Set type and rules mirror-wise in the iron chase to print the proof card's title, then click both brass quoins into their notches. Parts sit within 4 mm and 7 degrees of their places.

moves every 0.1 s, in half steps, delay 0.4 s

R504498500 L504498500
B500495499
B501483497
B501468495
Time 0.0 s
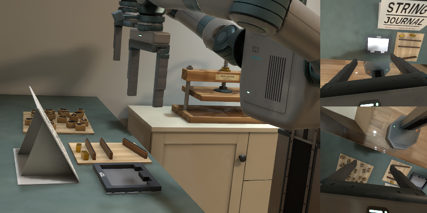C512 R475560690500600500549500413128e520506760 L497567560500600500451500587128e550502493

B501456493
B501452491
L499498506 B501456492
B501468494
B501484497
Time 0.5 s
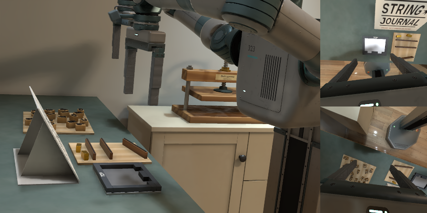C512 R472559697500600501549501413128e517506766 L492567567500600501451500587128e546501499

hold
hold
hold
hold
hold
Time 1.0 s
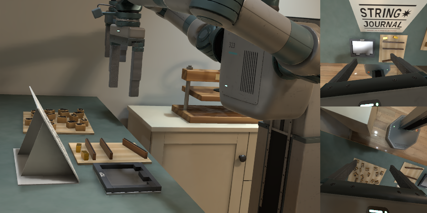C512 R464561716500600499547499412128e511506784 L481567586501600499453501588128e534502516

hold
hold
hold
hold
hold
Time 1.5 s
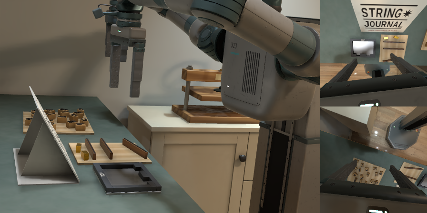C512 R464560715500600500547499412128e511507784 L482567585501600500453501588128e533502517

hold
hold
hold
L514496476
L529496449
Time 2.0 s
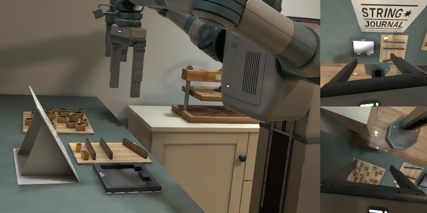C512 R464560715500600500547500412128e511506784 L482567584500600500453500588128e533502516

L547492412
L563492383
L576488359e614512400
L583488344e632514397
L588488335500500500500e645516401
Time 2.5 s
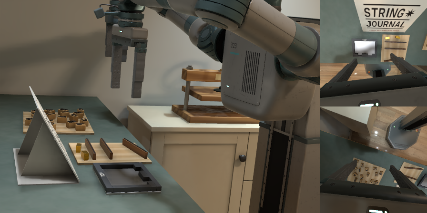C512 R464560715500600500547500412128e511506784 L484567580500600500453500588128e535502514

L590488333e650524408
L590488331e652526420
L589488329e650530433
L589488329e649532443
L591488328e647534453
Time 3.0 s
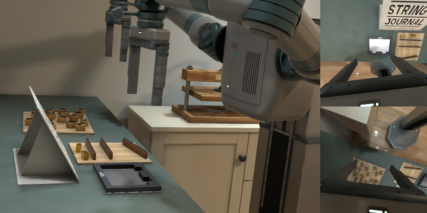C512 R464560715500600500547500412128e511507784 L498565553500600500453499588128e557504496

L592486330e640532464
L590488333e630530474
L582488348
L569490368
L552492401
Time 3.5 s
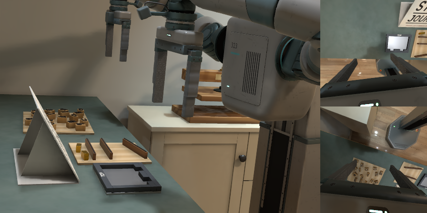C512 R464560715500600500547500412128e511507784 L515563520500600501453499588128e587510482

L536494432
L521496462
L511498482
hold
hold
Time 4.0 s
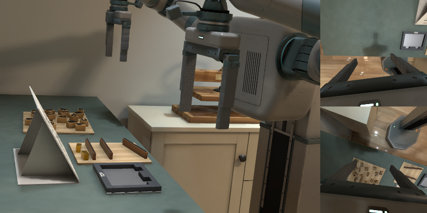C512 R464560714500600500547500412128e511507784 L528561494500600501453499588128e608516478

hold
hold
hold
hold
L504496501
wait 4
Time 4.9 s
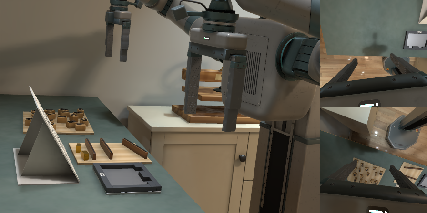C512 R464560714500600500547500412128e511507784 L530561490500600500453500588128e611517478

hold
R500500502500502500500
R497502505498504500500
R491506505496508501500
R483510509494510499500e494522503
R477514510494514499500e493528505
R470518513492516499500e488538504
R464522514492520499500e489542506
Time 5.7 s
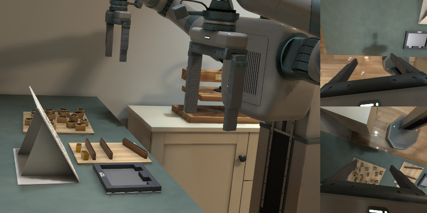C512 R464560715500600500546500411128e511507784 L530561490500600500453500588128e611516478

R460528514490522498500e486546504
R455532513490526498500e482552503
R449538514490528498500e478556499
R445542512489528496500e475556498
R441546511489530496500e469560493
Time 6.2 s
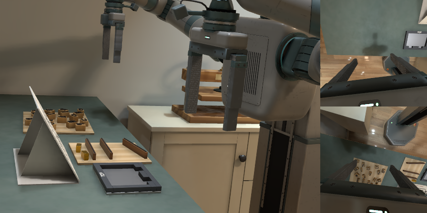C512 R459563716501600495538495408128e511512785 L530561490500600500453500588128e611516478

R437550510491530495500e464560489
R434552506493530495500e459558486
R432554504495528495500e455552481
R432556502497528494500e452546477
R431556500499528494500
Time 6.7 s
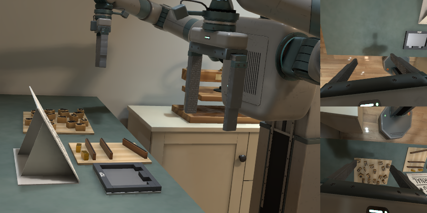C512 R449571719502599487520487403128e507521786 L530561490500600500453500588128e611516478

R431554498501526496500
R431550498504526497500e447532468 Le496500503
R433548498508524497500e446524466
R433542498510524498500e446512462 Le498498500
R431538498512524498500e443508460
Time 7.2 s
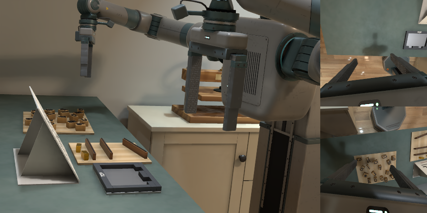C512 R436581720504598483500482402128e499531782 L530561490500600500453500588128e611517478

R436530502512522500500e450502461 Le498502500
R440522503512518502500e452496465
R444516506512518502500e456494466
R449510508513516504500e463490467 Le496498501
R453506511513514504500e463490469
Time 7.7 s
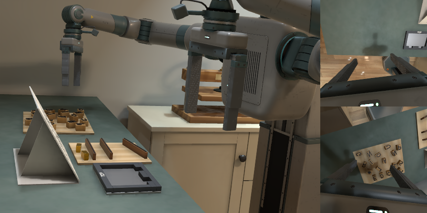C512 R422591719504599486484487402128e490536776 L530561490500600500453500588128e612516478

R459502510513512504500e469486472 Le494498501
R465500509511512504500e476486475
R471498508509510505500e479486479
R477496510507508503500e483488482
R485496506
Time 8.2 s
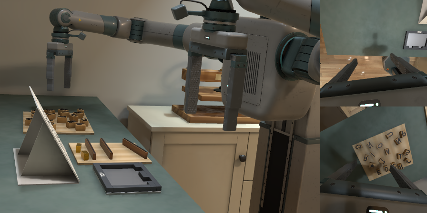C512 R411595720503600493473494404128e482535769 L530561490500600500453500588128e612516478

R491496505504504501500
hold
hold
hold
hold
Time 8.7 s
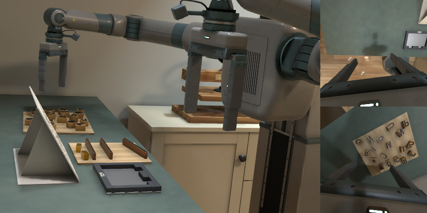C512 R405595722501600499467499406128e478532766 L530561490500600500453500588128e612516478

hold
R504496499
hold
R506494499
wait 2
R502498500
hold
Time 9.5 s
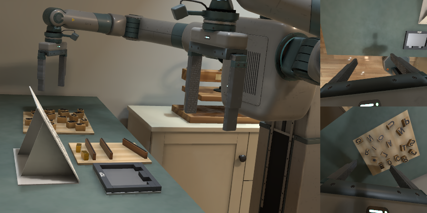C512 R404595722500600500466500406128e478532765 L530561490500600500453500588128e612516478

hold
R502518500500498500460
R502540500500498500460
R502566502500498500460
R502578502500500500460
R502570502498500500469
R502552502
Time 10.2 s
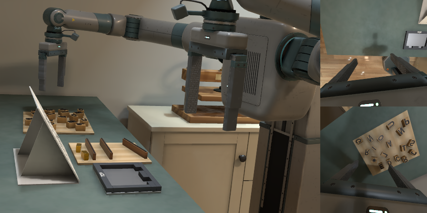C512 R405595722500600500466500406101e478532765 L530561490500600500453500588128e612516478

R502530500
R502512500500500502500
hold
hold
hold
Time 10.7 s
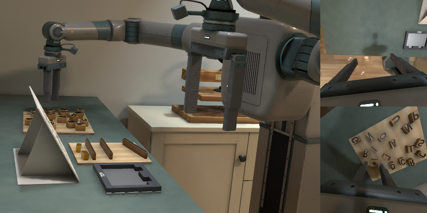C512 R405608722501600500466500406046e478535765 L530561490500600500453500588128e612516478

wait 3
R500516498500496500494
R499534496500492500500
R499544496
R499542496500494500500
R500528498
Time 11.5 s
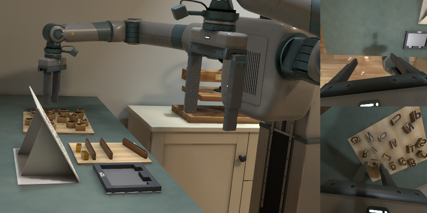C512 R405609722500600500466500406046e478536766 L530561490500600500453500588128e612516478

hold
hold
hold
R502498500500500500490
hold
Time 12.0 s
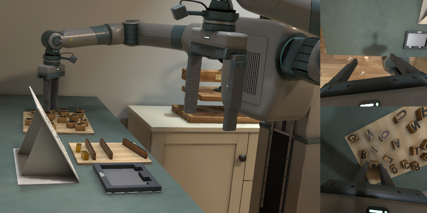C512 R404616722500600500470500405040e477537764 L530561490500600500453500588128e612516478

hold
R502498502500500500493
hold
hold
R502498500500500500504
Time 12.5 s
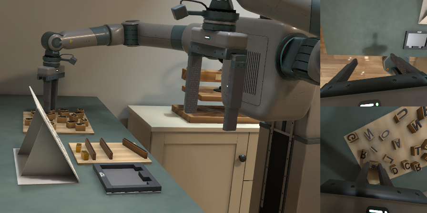C512 R404617722500600500470500405033e477538764 L530561490500600500453500588128e612516478

hold
R502498500
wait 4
R502482500
R502466500
R504450497
R507446491500502500500
R518454469500506500500
R530468443500510500500
R546480406500514500500e483492484
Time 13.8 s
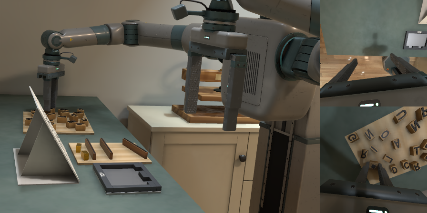C512 R404615722500600500470500405033e477537764 L530561490500600500453500588128e612516478

R560486376500520500500e474492474
R572488349500524500500e464492461
R582488332500526500500e453496446
R586490323498528498500e445496433
R590492318498528498500
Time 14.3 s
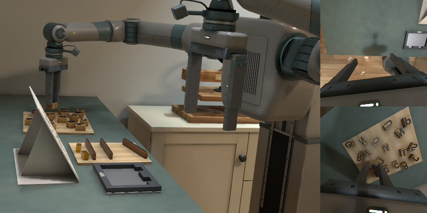C512 R408608712500600500465500406033e477536764 L530561490500600500453500588128e612516478

R590494318498528498500
R590494318498528498500
R590496318498530500500e429500377
R590496318500530500500e429498363
R590496318500530500500e433498350
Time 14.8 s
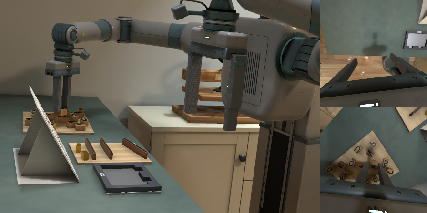C512 R423606680500600500449500414033e469534755 L530561490500600500453500588128e612516478

R590498318500530498500e439500339
R590498318498528498500e448502330
R590500318498528500500e459502322
R590500318498528500500
R590500318498530500500
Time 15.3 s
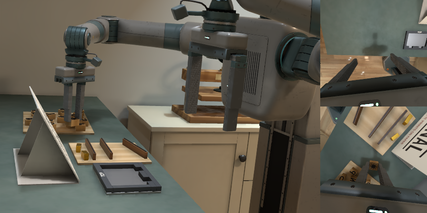C512 R440606645500600501433500426033e455534731 L530561490500600500453500588128e612516478

R590500318498530500500
R590502318498530500500
R588504321498528500500
R588504321498528500500e536508310
R588506321496528501500e549504315
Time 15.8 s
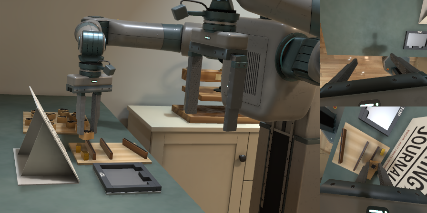C512 R457606609500600501420501440033e447534697 L530561490500600500453500588128e612516478

R586506323496528503500
R579508338496526503500
R568508360498522502500
R549508397498518500500
R534508430498512500500
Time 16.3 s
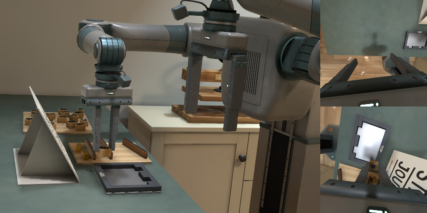C512 R474607574501600501410501457033e451536660 L531561490500600500453500588128e612516478

R517506463
R508502485
hold
hold
hold
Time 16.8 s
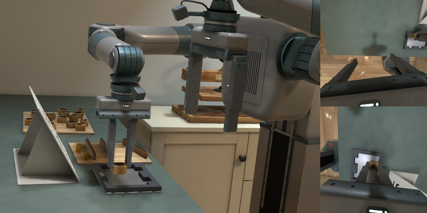C512 R485609551500600501405501469033e463537634 L531561490500600500453500588128e612516478

hold
hold
R499498504
hold
hold
R501498504
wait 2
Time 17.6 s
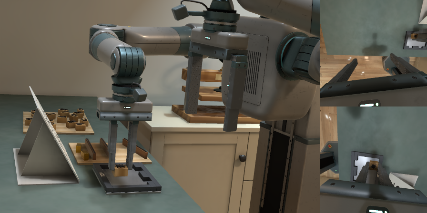C512 R485609549500600500405500469033e464537632 L531561490500600500453500588128e612516478

R502510500
R504524497
R505538495
R505542495
R503536495
R502526500
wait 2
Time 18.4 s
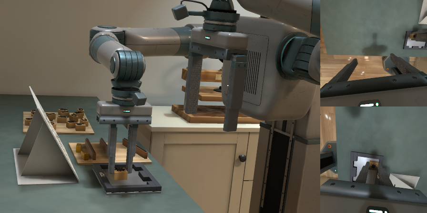C512 R485612549500600501405500469033e464539631 L531561490500600500453500588128e612516478

hold
hold
R500498502500500500510
R500498502500500500505
hold
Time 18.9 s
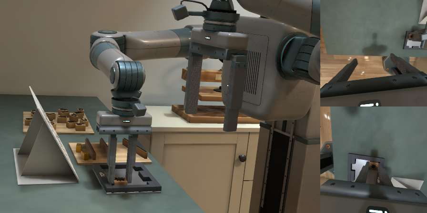C512 R486618548500600500405500469033e465542631 L531561490500600500453500588128e612516478

hold
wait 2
R502478502
R501460506
R494452527498506500500
R486458557498512500508
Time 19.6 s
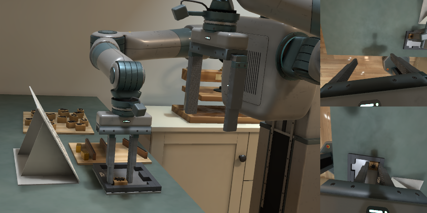C512 R486618548500600500405500469038e465542630 L531561490500600500453500588128e612516478

R474468597500522500500
R465476629500530500500
R457484656500536500500
R452488673500542500500
R451490683502544500500
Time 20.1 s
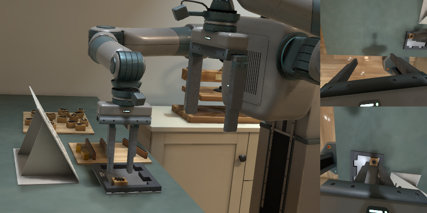C512 R485612552500600500404500473046e463539633 L531561490500600500453500588128e612516478

R450490688502544498500
R450492690502544498500
R448494690502546498500
R448494690502546500500e495494691 Le496500501
R448496690502546500500e507490695
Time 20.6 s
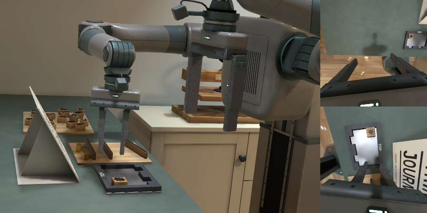C512 R476609582499600499400499497046e451537660 L530561490500600500453500588128e612516478

R450496690502546500500
R450496690502546498500
R450496690502544498500
R448496690502544500500
R450498690502544500500e578494680
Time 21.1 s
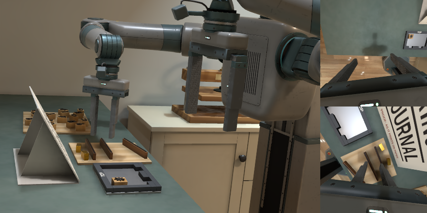C512 R466608618499600499404500527046e447536697 L531561490500600500453500588128e612516478

R450498688502546500500
R450500688502546500500
R450500688502546500500
R450500688502544500500
R449500686502544500500
